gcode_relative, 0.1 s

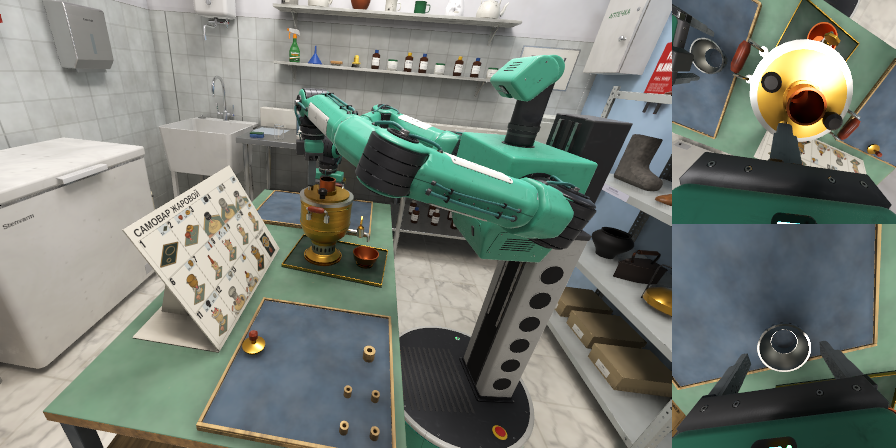R 563 -237 89, 0 0 -100, -98 21 0, 102. L 607 -11 248, -1 -1 -100, -15 99 0, 0. Base. Camera 557 852 541, -3 -90 -44, -100 0 8

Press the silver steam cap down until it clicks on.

T2 G91 G1 X-0.2 Y0.2 Z-3.8 A0.0 B0.0 C0.0 S0.5
